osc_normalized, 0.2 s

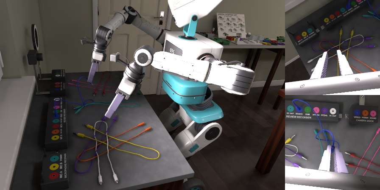R 571 -79 874, 27 -3 -96, -10 -100 0, 11. L 535 322 922, 38 -18 -91, -42 -91 0, 30. Base. Camera 668 994 1370, -31 -82 -47, -95 31 9

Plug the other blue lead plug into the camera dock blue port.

[0.301, -0.220, 0.005, -0.007, -0.336, 0.132, 1.00, 0.000, 0.000, 0.000, 0.000, 0.000, 0.000, 0.53, 0.000, 0.000, 0.000]
